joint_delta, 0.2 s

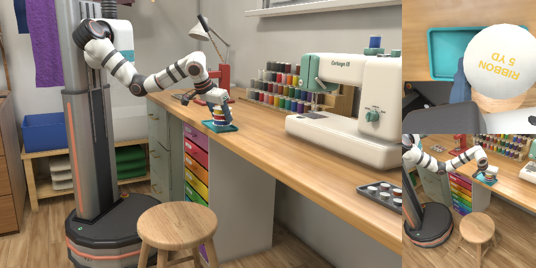R joints 36 -13 82 10 -102 -47, 549 -71 809, 24 37 -90, 84 -55 0, 71. Torso joints 684. Camera 948 -1242 1097, -35 89 -28, 93 36 -1

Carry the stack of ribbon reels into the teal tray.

R490501488504523496495
